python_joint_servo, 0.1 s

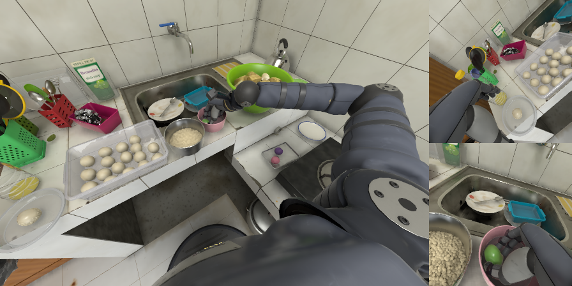R joints 84 64 -90 120 58 -52 75, 528 -186 216, 2 37 -93, 100 -3 0, 26, tips 27 26 125, 22 70 126, 3 65 125, -10 38 60, -21 38 54. L joints 22 82 34 136 98 -109 43, 322 352 423, 0 0 -100, -100 0 0, 96, tips 15 12 123, 21 -106 124, 4 -106 125, -13 -107 122, -28 -104 102. Torso joints 508. Head -24 52. Camera 119 -31 633, 56 -25 -79, -41 -91 0
right.servo_j([1.460, 1.124, -1.565, 2.097, 1.017, -0.908, 1.306])
right.gripper.move(0.026)
right.move_thumb(0.027, 0.026, 0.125)
right.move_index(0.022, 0.070, 0.126)
right.move_middle(0.003, 0.065, 0.125)
right.move_ring(-0.010, 0.038, 0.060)
right.move_little(-0.021, 0.038, 0.054)
left.servo_j([0.375, 1.423, 0.602, 2.368, 1.709, -1.902, 0.757])
left.gripper.move(0.096)
left.move_thumb(0.015, 0.012, 0.123)
left.move_index(0.021, -0.106, 0.124)
left.move_middle(0.004, -0.106, 0.125)
left.move_ring(-0.013, -0.107, 0.122)
left.move_little(-0.028, -0.104, 0.102)
torso.move(0.508)
head.move(-0.420, 0.907)

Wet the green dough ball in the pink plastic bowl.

right.servo_j([1.461, 1.123, -1.565, 2.095, 1.020, -0.909, 1.304])
right.gripper.move(0.010)
right.move_thumb(0.028, 0.030, 0.125)
right.move_index(0.021, 0.066, 0.125)
right.move_middle(0.003, 0.064, 0.125)
right.move_ring(-0.010, 0.038, 0.059)
right.move_little(-0.021, 0.037, 0.054)
head.move(-0.418, 0.907)
